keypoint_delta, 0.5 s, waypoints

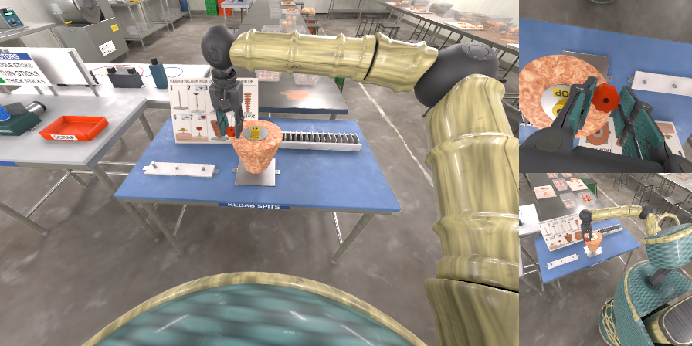R -90 362 539, 0 100 8, -98 -1 21, 36. Base. Head 6 47. Camera 1316, 0 73 68, 100 0 0

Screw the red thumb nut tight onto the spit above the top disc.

R576484555490501497507502465
